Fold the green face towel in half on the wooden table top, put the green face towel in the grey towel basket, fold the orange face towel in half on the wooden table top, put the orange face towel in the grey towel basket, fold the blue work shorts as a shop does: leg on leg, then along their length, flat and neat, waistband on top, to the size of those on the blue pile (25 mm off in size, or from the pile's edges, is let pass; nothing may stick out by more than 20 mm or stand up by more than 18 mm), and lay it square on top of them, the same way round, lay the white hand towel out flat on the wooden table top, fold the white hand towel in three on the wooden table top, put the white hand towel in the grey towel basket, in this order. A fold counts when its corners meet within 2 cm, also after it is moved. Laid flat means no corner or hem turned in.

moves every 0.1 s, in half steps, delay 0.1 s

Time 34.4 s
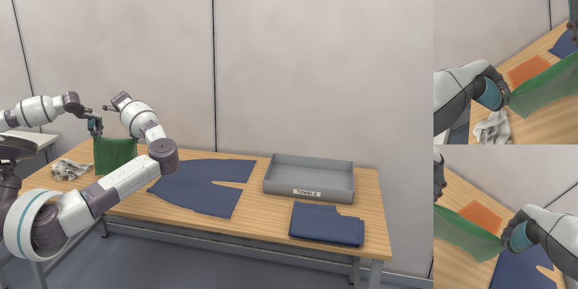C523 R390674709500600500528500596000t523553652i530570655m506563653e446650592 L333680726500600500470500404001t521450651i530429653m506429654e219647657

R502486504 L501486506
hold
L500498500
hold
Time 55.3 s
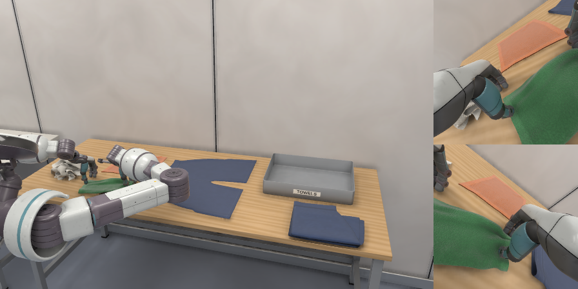C523 R379735695501600505521495598041t522530653i530591655m505591655e456679584 L321736708500600501479501402054t521479653i530405654m506405654e202670655

R500502497497500500500t500491501i500503500m500504500 Lt501500500
R500502497497500500500t500495500i500500499m500500499
R499502494t500491500i500504500m500504500
Rt500495500i500501500m500501500
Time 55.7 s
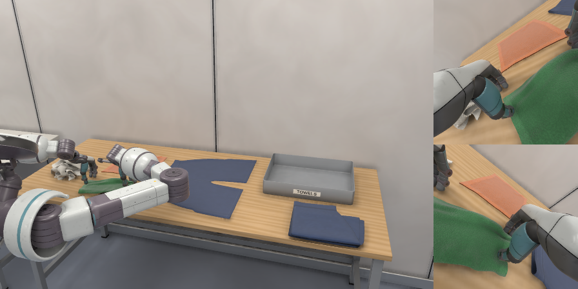C523 R379735694501600503521497598051t521523653i530594655m505594655e456679584 L320736708500600501479501402054t521479653i530405654m506405654e202670655

R501502496t500492500i500504500m500504500
R501502496t501495500i500502500m500502500
R498502496t501492500i500505500m500505500e501494498
R498502496t501495500i500502500m500502500
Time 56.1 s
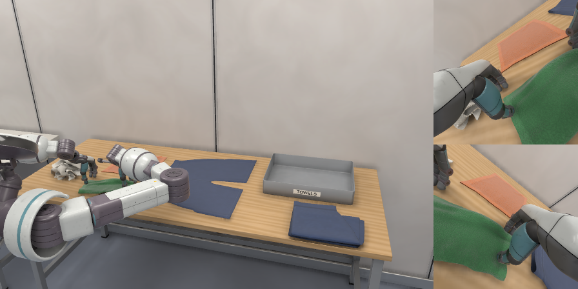C523 R379735693501600502521498598061t521516653i530597655m505597654e456679584 L320736708500600501479501402054t522479653i530405654m506405654e202670655

R498502496t500493500i500505500m500505500
R499504494t500491499i500507500m501507500 Lt500501500
Rt500488499i500509500m501509500
R501502496t500489499i500506500
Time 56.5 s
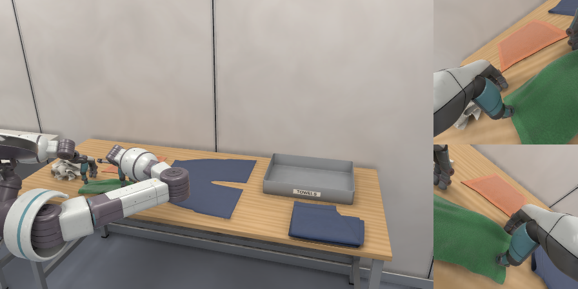C523 R379735693500600502521498598072t521511653i530602655m505602654e456678583 L320736708500600501479501402054t522479653i530405654m506405654e202670655

R499502494m500503500
Rt500497500
R498502496
R500502497t500501501
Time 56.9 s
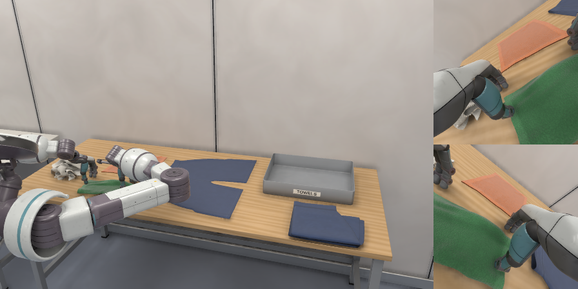C523 R379735692500600502521498598087t521501652i530608655m506609654e457678583 L321736708500600501479501402054t522480653i530405654m506405654e202670655

Rt500502501
Rt501503501
R500502500t500504500
hold
R500500500t500505500 L500500500t499500500
R502496501 L500496500
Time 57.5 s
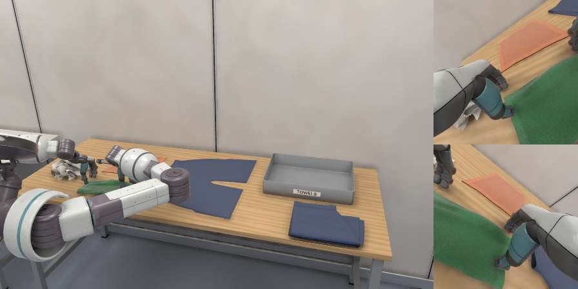C523 R379735691500600502521498598084t521504653i530608655m506608654e457678583 L321736708500600501479501402054t522480653i530405654m506405654e202670655

R502490501t500504500 L500490500
R500484500t500503500 L500484500
R498480499 L498480499
R498480499t500500501 L498480499
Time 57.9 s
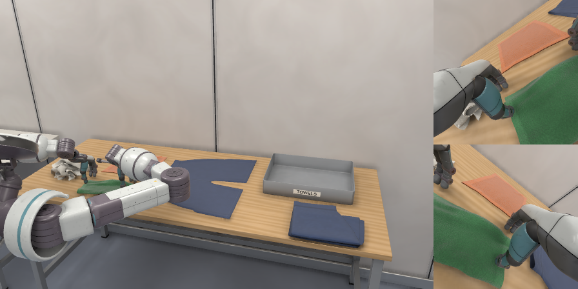C523 R379734691500600502521498598080t521508653i530608655m506608654e457678583 L321735708500600501479501402054t521480653i530405654m506405654e202669654

R500482497t500503500i500497500m500497500 L500482497t501499500
R500484497i500499500m500499500 L500486497500498500500t501495500i500503500m500501500
R500484497t500506500i500497500m500498500 L499486494500496500500t500498500i500502500m500502500
R498486496500502500500t499500500m500498500e501486498 L499486492500496500500t500498500i500501500m500501500
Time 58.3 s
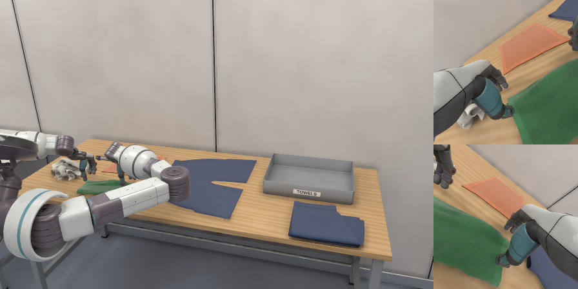C523 R379730691501600503521497598076t522510653i530607655m506607654e457676582 L320731708500600501479501402053t521478653i530405654m506405654e201667654

R498486493t500502500i500495500m500495500 L498486489500496500500t500495500i500503500m500503500
R497486490t500504500i500492500m500492500 L498486486500496500500t500498500i500502500m500502500
R497488490t500507500m500490500 L499488482500494500500t500496500i500505500m500505500e500500500
R497488490t500509500i500492500m500489500 L500488480t500499500i500501500m500501500
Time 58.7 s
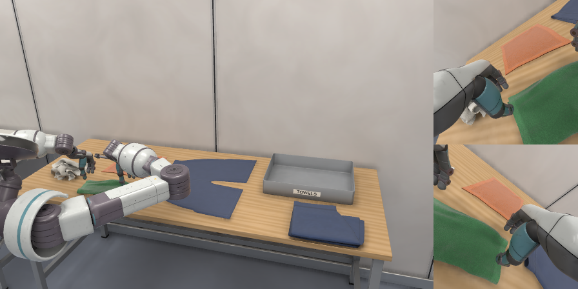C523 R378727689501600503522497597069t521513653i530602655m506602655e457674582 L320728706500600502482502402046t522474653i530409654m506407654e201665654

R497490490500502500500t500510500i500492500m500489500 L499490482502496501500t500495500i500503500m500501500
R497490490t500510500i500495500m500495500 L500490483502496501500t500499500m500502500
R496494492t500509500i500495500m500495500 L500494483500496500500i499500500m500501500
R498496493t500503500i500495500m500496500 L499496487t500497499i500502500m500502500
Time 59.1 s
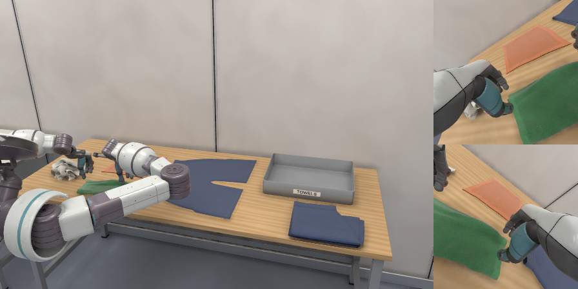C523 R377725687501600503523497597047t522524653i530592655m506590655e458673581 L320726702500600503486503401040t522471653i530412654m506410654e201665654

R498498496t500503500i500495500 L499498492500498500500t500499500m500502500
Ri500498500m500499500 Lt500499500i500501500m500501500
Rt499500500i500499500 Lt500495499i500503499m500502499
R500500500t500501500i500499500 Lt499500500i500501500m500502500
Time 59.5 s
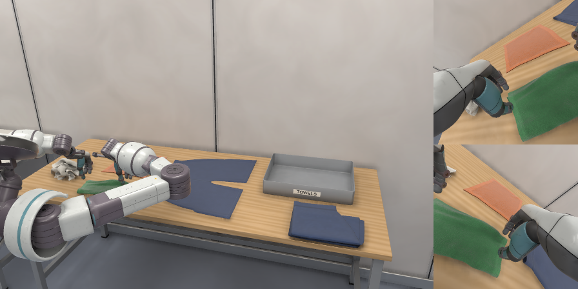C523 R377724686501600503523497597038t522529654i530588655m506586655e458673581 L320725700500600503487503401037t522470653i530413654m506412654e201664654

Lt500497500i500502500m500501500
Ri500499500m500499500 Lt500495499i500504500m500502500
Lt500502500i500499500m500500501
hold
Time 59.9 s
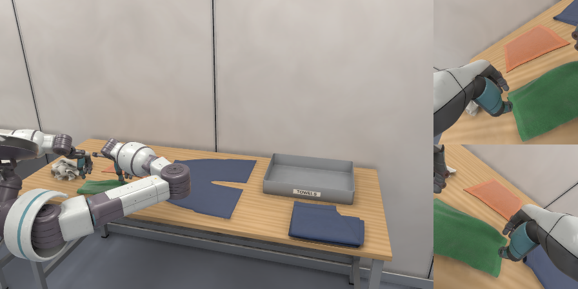C523 R377724686501600503523497597037t521530654i530587655m506586655e458673581 L320725700500600503487503401030t522466652i530417654m506414654e201664654

hold
hold
Lm500500499
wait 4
R496504499
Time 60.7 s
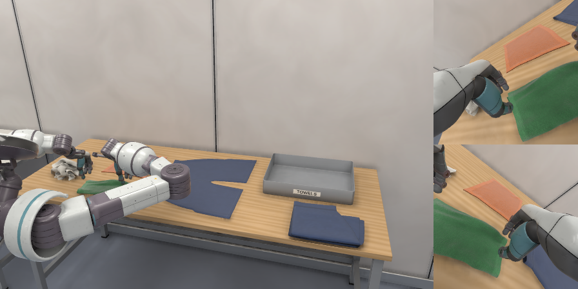C523 R377724686501600503523497597036t521530654i530586655m506586655e458673581 L320725700500600503487503401036t521470653i530414654m506414654e201664654

R490508497497500500500
R484512498
R483516500497500500500
R482518501497500500500
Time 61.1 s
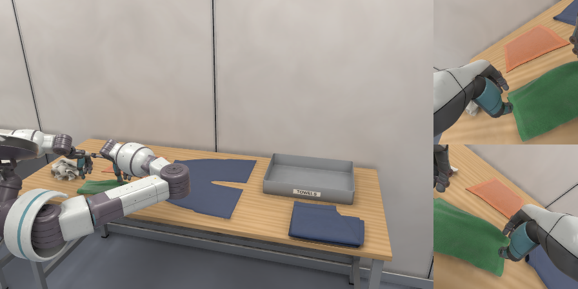C523 R375725686500600502523498597036t521530654i530586655m506586655e457674582 L320725700500600503487503401036t521470653i530414654m506414654e201664654

R486520502497500500500
R490520503497500500500e493500510
R494520501496500502500
R498518503
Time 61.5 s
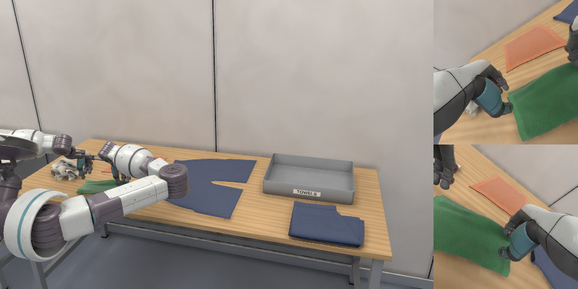C523 R372730686500600499523501597036t521530654i530586655m506586655e455675585 L320725700500600503487503401036t521470653i530414654m506414654e201664654

R499522504
R501520508
R503516510
R504512508
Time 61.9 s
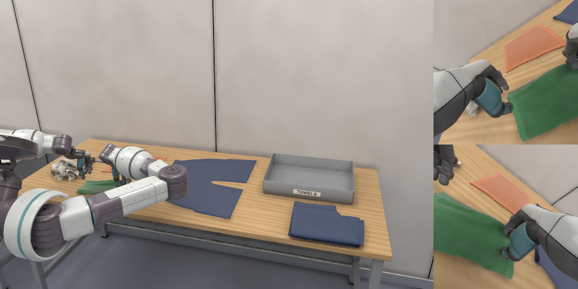C523 R372734687499600498523502597036t521530654i530586655m506585654e455677586 L320725700500600503487503401036t521470653i530414654m506414654e201664654

R501510506m499501500
hold
Rm499503501
hold
Rm500504501
hold
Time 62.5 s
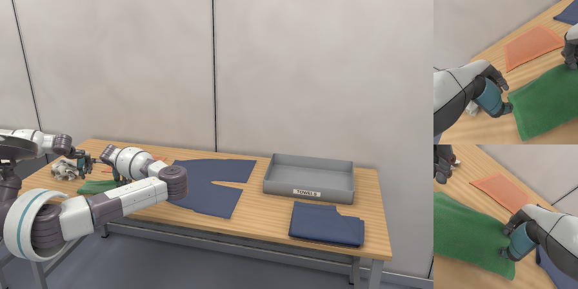C523 R372735688500600499523501597035t521530654i530586655m505585654e454678586 L320725700500600503487503401036t521470653i530414654m506414654e201664654

R502500501
R502494501t500500499
R502486501m500503501
R502480501m500503502
R506476499501500498500
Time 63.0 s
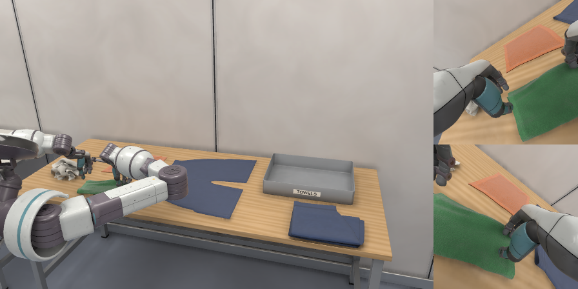C523 R373733689499600499523502597037t522530653i530586655m505588655e454677586 L320725700500600503487503401036t521470653i530414654m506414654e201664654

R509478494504500498500t500500501m500499500
R513480492506500499500m500497499e508486486
R516484492
R515488493503500500500
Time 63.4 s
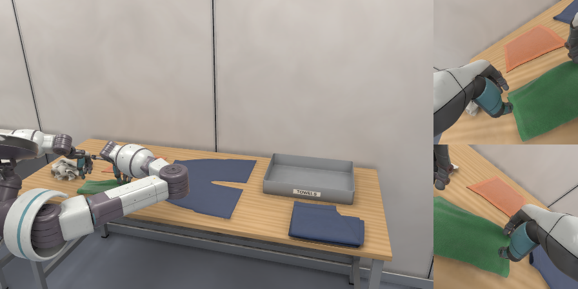C523 R375728688500600501523499597037t521530653i530586655m506587655e456675584 L320725700500600503487503401036t521470653i530414654m506414654e201664654

R510496493
R505498496501500498500 L500500500
hold
hold
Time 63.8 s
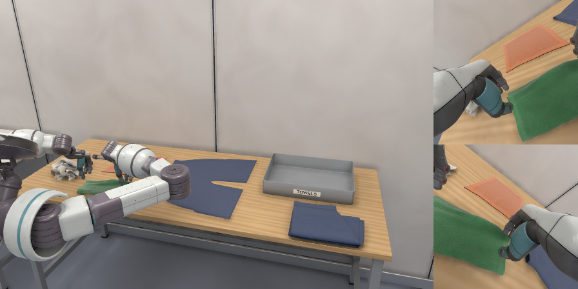C523 R377727687501600502523497597036t521530654i530586655m505587655e457674582 L320725700500600503487503401036t521470653i530414654m506414654e201664653

hold
R501500496500498500500 L500500493
R501500491 L499502484
R503502485502496501500 L498504476e494506498
R503502482502494501500 L496506472e494510498
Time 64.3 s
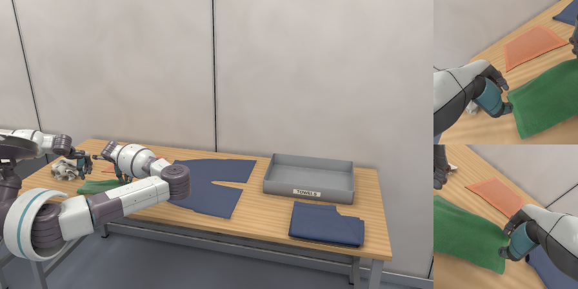C523 R377727686501600502522497597036t521530654i530586655m505587655e458674581 L320725698500600503487503401036t521470653i530414654m506413654e201664653

R503504482500492500500 L497510470
R502506484500492500500 L497512473
R502508487500494500500 L497514473500500500500
R501508488500494500500 L498516476
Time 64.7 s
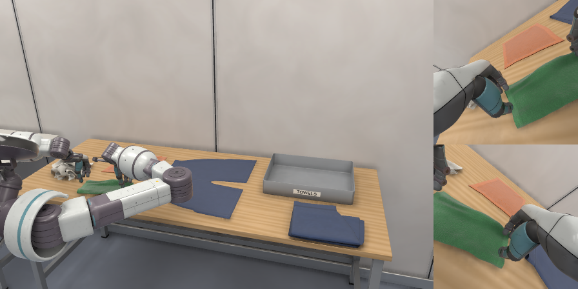C523 R377728683501600503518497598036t521530654i530586655m505587655e460675577 L319727693500600503487503401036t521470653i530414654m506413654e200665653

R498508489500494500500 L498518479
R497512490500494500500 L497520483500500500500
R499518492e502502494 L498524486
R499522494 L498526489e497514500
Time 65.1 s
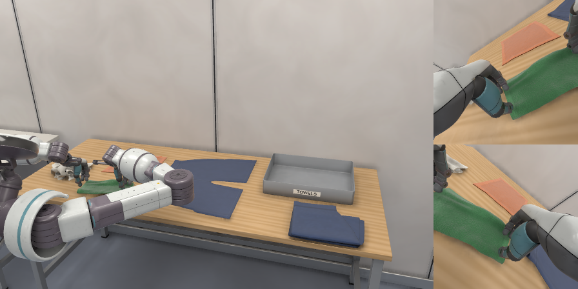C523 R377730680501600504513496599036t521530654i530586655m505587655e461677575 L318730688501600503487503401036t521470653i530414654m506413654e199666653

R500522497 L498526493e502518501
R500522500 L498524499
R502516501 L500518500
R500514500 L500512500
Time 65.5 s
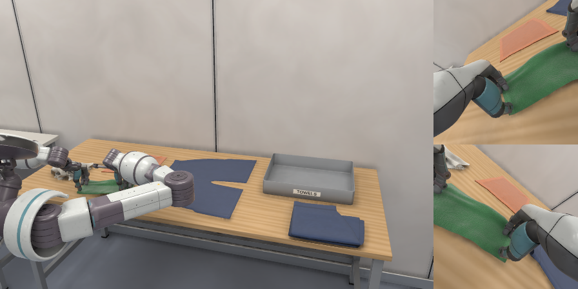C523 R377734679501600504513496599036t521530654i530586655m505587655e462678575 L318736686501600503487503401036t521470653i530414654m506413654e199669653

Lt500499500i500501500
Lt500496500i500503500m500501500
Rt500499500 Lt501492499i500505499m500503500
Li500505499
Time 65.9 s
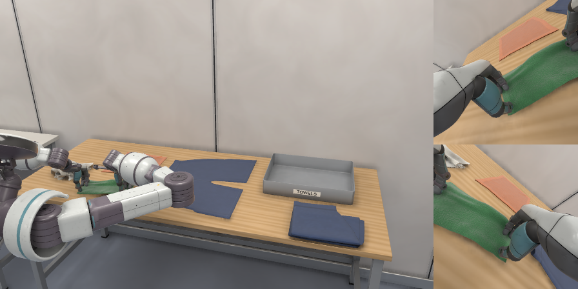C523 R377735679501600504513496599036t521530653i530586655m506586655e462679575 L318737686501600503487503401034t521468653i530414654m506414654e199670653

Rm501500500 Lt500496500
Lt500498500m500502500
Rt500499500 Lt499500500m500501500
Rt500501500i500499500m500499500 Lt500501500m500501500
Rt500503499i500498499 Li500500501
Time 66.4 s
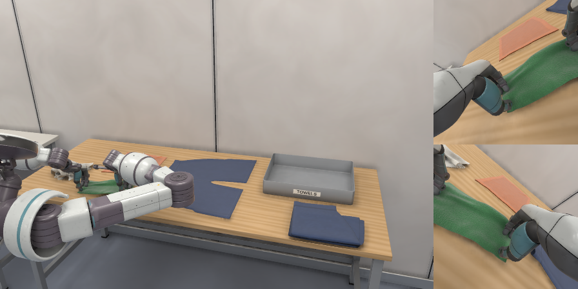C523 R377735679501600503513496599035t521530653i530586655m506586655e462679575 L318737686501600503487503401024t522463652i530419653m506417654e199670653

Rt501508499i500495499m500497499 Lt500504501i500498501m500499500
Rt501512498i500492499m500496499 Lt499505501
Rt501512498i500493499 Lt499503501i500499500m500500501
Rt501510497i500493498m500496499 Lt499500500i500501500
R500506500t500506499i500495499m500496500 L500504500t500496500i500503500m500502500
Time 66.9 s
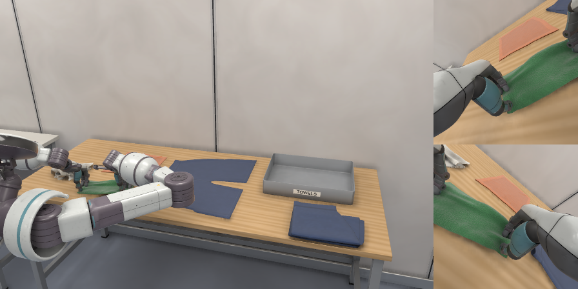C523 R377736679501600504513496599019t522541651i530579653m506582654e462679575 L318737686501600503487503401027t522465653i530418654m506417654e199670653

Rt500502500i500498500m500498500 Lt500493499i500505499m500502499
Rt500499501i500500501 Lt500494499i500504499
Ri500499500m500499500 L500504503m500502499
Lt501495499i500504500m500503500
